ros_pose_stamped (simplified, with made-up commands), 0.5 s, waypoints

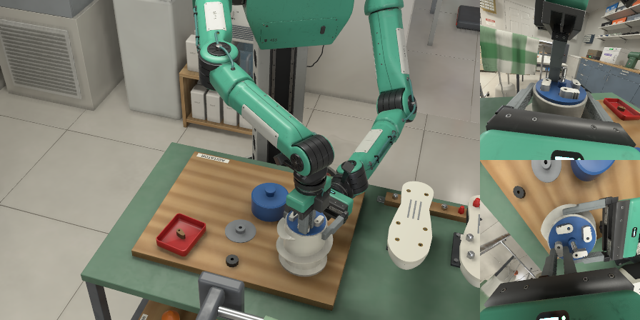R 811 -121 171, 1 1 -100, -68 74 0, 13. L 778 -111 142, 68 -73 0, -73 -68 0, 99. Base. Camera 1753 -401 1184, -76 10 -64, 14 99 -1
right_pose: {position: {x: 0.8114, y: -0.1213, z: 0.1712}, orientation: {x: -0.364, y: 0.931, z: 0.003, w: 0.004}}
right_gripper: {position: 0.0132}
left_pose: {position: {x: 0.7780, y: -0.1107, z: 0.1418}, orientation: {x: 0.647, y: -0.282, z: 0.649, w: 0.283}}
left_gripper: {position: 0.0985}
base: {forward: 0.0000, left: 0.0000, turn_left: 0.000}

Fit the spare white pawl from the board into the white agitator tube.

right_pose: {position: {x: 0.8113, y: -0.1219, z: 0.1690}, orientation: {x: -0.364, y: 0.932, z: 0.003, w: 0.004}}
right_gripper: {position: 0.0282}
left_pose: {position: {x: 0.7784, y: -0.1112, z: 0.1400}, orientation: {x: 0.649, y: -0.285, z: 0.646, w: 0.282}}
left_gripper: {position: 0.0800}
